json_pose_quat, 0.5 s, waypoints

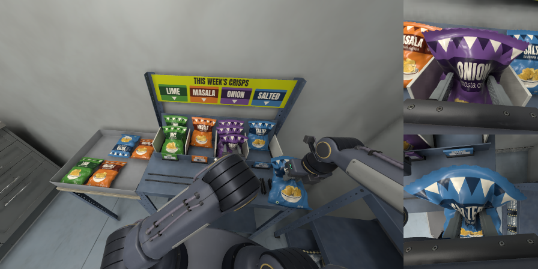R 340 -312 1057, 18 0 -98, 0 -100 0, 30. L 552 -109 964, 98 0 -19, 0 -100 0, 61. Base. Camera 53 6 1542, 71 8 -70, 10 -99 0
{"right": {"position": [0.340, -0.312, 1.057], "rotation": [0.002, -0.996, -0.002, -0.089], "gripper": 0.030}, "left": {"position": [0.552, -0.109, 0.964], "rotation": [0.001, 0.772, -0.002, 0.635], "gripper": 0.061}, "base": [0.000, 0.000, 0.000]}

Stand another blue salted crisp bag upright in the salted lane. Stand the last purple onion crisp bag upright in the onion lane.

{"right": {"gripper": 0.029}, "left": {"position": [0.550, -0.109, 0.964], "rotation": [-0.001, 0.770, -0.003, 0.637], "gripper": 0.106}}
